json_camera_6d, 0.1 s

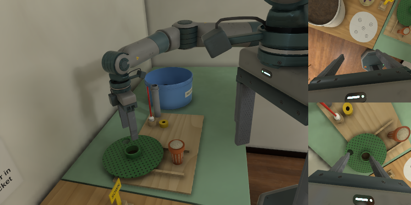R -90 102 819, 11 87 48, 46 38 -80, 80. L 170 94 334, 11 87 47, -20 -45 87, 128. Base. Camera 574, -10 -87 -47
{"right": {"position": [-0.090, 0.102, 0.819], "rotation": [0.881, -0.307, 0.360, 0.460, 0.380, -0.802], "gripper": 0.080}, "left": {"position": [0.170, 0.094, 0.334], "rotation": [-0.974, 0.188, -0.129, -0.202, -0.448, 0.871], "gripper": 0.128}, "base": [0.000, 0.000, 0.000]}

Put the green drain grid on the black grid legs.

{"right": {"position": [-0.083, 0.138, 0.798], "rotation": [0.887, -0.298, 0.352, 0.449, 0.381, -0.808], "gripper": 0.080}, "left": {"position": [0.170, 0.094, 0.334], "rotation": [-0.974, 0.187, -0.129, -0.202, -0.449, 0.871], "gripper": 0.128}, "base": [0.000, 0.000, 0.000]}
